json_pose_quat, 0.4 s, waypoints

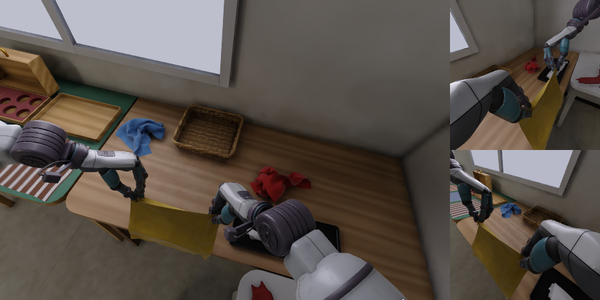R 631 -111 167, -28 29 -92, 79 61 -5, 0, tips 20 48 154, 30 63 155, 5 61 155. L 578 123 170, -19 -39 -90, -90 44 -1, 0, tips 22 -48 154, 31 -66 156, 6 -63 155. Base. Camera 440 -192 777, 54 22 -81, 46 -89 7
{"right": {"position": [0.631, -0.111, 0.167], "rotation": [0.193, -0.438, -0.875, -0.070], "gripper": 0.000, "thumb": [0.020, 0.048, 0.154], "index": [0.030, 0.063, 0.155], "middle": [0.005, 0.061, 0.155]}, "left": {"position": [0.578, 0.123, 0.170], "rotation": [0.187, 0.515, -0.828, 0.120], "gripper": 0.000, "thumb": [0.022, -0.048, 0.154], "index": [0.031, -0.066, 0.156], "middle": [0.006, -0.063, 0.155]}, "base": [0.000, 0.000, 0.000]}

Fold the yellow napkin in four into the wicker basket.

{"right": {"position": [0.667, -0.102, 0.131], "rotation": [0.208, -0.439, -0.872, -0.059], "thumb": [0.023, 0.065, 0.148], "index": [0.029, 0.051, 0.150], "middle": [0.006, 0.055, 0.152]}, "left": {"position": [0.613, 0.131, 0.134], "rotation": [0.183, 0.515, -0.829, 0.123], "thumb": [0.023, -0.066, 0.148], "index": [0.030, -0.053, 0.151], "middle": [0.006, -0.058, 0.152]}}
